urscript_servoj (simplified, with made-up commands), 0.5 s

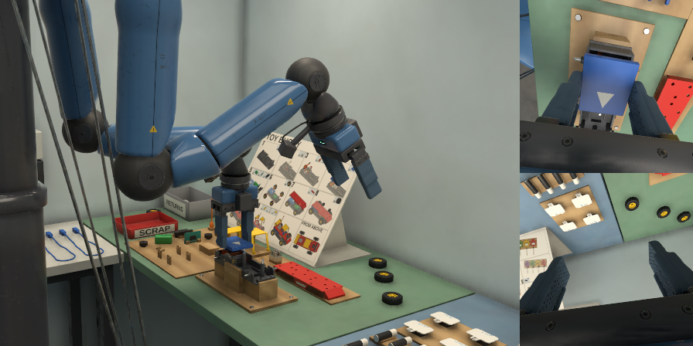R joints 11 -11 134 1 -93 -3, 439 -281 295, 50 -7 -86, 14 99 -1, 94. L joints -29 -1 93 0 -92 -61, 387 48 99, 0 0 -100, 100 0 0, 55. Torso joints 831. Base. Camera -414 -1189 595, 56 80 -23, 82 -57 2
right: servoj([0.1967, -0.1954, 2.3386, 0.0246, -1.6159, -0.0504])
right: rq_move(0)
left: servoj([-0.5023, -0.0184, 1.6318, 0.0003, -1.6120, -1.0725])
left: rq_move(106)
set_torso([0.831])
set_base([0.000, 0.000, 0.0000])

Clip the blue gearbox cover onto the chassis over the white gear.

left: servoj([-0.5005, -0.0186, 1.6182, 0.0000, -1.5974, -1.0660])
left: rq_move(133)
set_base([0.000, 0.000, -0.0002])
